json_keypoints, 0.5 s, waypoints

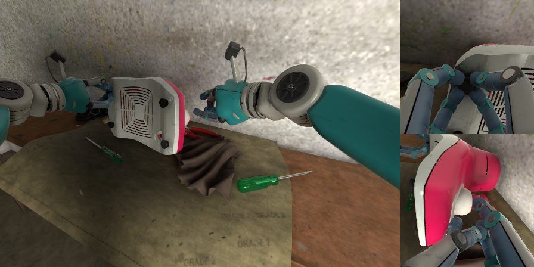R 519 211 158, 35 87 -34, 57 -49 -66, 0, tips 0 20 112, 18 0 130, 0 25 131, -18 0 130. L 512 498 143, 98 -8 -20, 12 -55 83, 13, tips 0 13 118, 14 0 120, 0 -13 119, -12 0 118. Head 26 31. Camera 152 40 328, 77 37 -52, 44 -90 0
{"right": {"points": [476.9, 106.3, 198.8, 513.7, 215.8, 164.9, 525.1, 206.0, 151.7], "thumb": [0.0, 20.2, 112.4], "index": [17.9, 0.0, 130.4], "middle": [0.0, 24.8, 130.9], "ring": [-17.8, 0.0, 130.5]}, "left": {"points": [395.0, 507.9, 166.6, 514.2, 488.9, 156.2, 510.1, 506.9, 129.0], "thumb": [0.0, 13.4, 118.2], "index": [13.8, 0.0, 119.6], "middle": [0.0, -12.8, 118.5], "ring": [-12.1, 0.0, 118.1]}, "head": [0.454, 0.550]}

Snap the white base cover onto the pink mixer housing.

{"right": {"points": [480.9, 106.0, 196.5, 517.6, 215.5, 162.4, 528.9, 205.8, 149.2], "thumb": [0.0, 22.1, 110.9], "index": [18.2, 0.0, 130.1], "middle": [0.0, 21.3, 129.7], "ring": [-17.7, 0.0, 130.5]}, "left": {"points": [405.4, 501.3, 163.3, 523.6, 484.9, 147.0, 521.1, 495.6, 130.2], "thumb": [0.0, -8.4, 103.1], "index": [-21.4, -2.0, 88.7], "middle": [0.0, 21.4, 88.5], "ring": [20.4, -2.0, 90.0]}}
